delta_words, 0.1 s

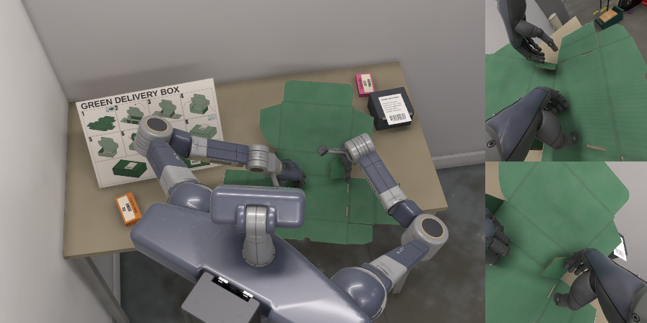R 243 1669 1020, -1 98 -20, 5 20 98, 51, tips 15 14 125, 21 79 125, 4 80 125, -12 81 122, -28 82 109. L 60 1718 984, -10 99 -4, -92 -11 -38, 52, tips 15 -13 124, 21 -80 125, 4 -81 125, -12 -81 122, -27 -83 109. Base. Camera 2539, -4 84 54, 100 5 0

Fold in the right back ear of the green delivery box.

R left 24 down 28 away 9 tipaway 1 open 1t500500500i500501500m500500500r500500500l500501500 L left 2 down 10 near 1 tipnear 1 tipleft 2 open 7t500500500i502487500m500498501l500500500 B500500500
